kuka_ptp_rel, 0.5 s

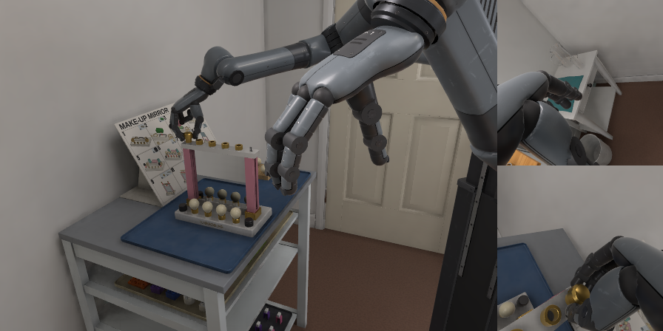R joints -6 60 -8 102 39 -51 33, 526 -489 1032, -1 0 -100, 97 -23 -1, 18, tips 16 30 123, 25 65 125, 6 63 124, -13 41 58. L joints 6 1 -12 140 -7 -109 10, 452 203 1199, 0 0 -100, -100 0 0, 96, tips 17 13 122, 29 -106 123, 6 -107 125, -18 -107 121. Torso joints 867. Camera 627 522 1346, -24 -89 -38, -96 28 -4

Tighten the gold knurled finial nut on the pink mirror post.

R: PTP_REL {A1 15.22, A2 -19.71, A3 -3.24, A4 -9.92, A5 -32.30, A6 -40.17, A7 51.06}
R: GRIP(2.5)
R: SET_thumb({thumb_x 0.9, thumb_y 5.6, thumb_z -2.0})
R: SET_index({index_x 0.0, index_y -3.2, index_z -0.9})
R: SET_middle({middle_x 0.0, middle_y -2.6, middle_z -0.9})
R: SET_ring({ring_x -0.1, ring_y 1.0, ring_z -0.9})
L: PTP_REL {A1 -0.06, A2 -0.01, A3 -0.22, A4 0.12, A5 -0.17, A6 -0.06, A7 0.08}
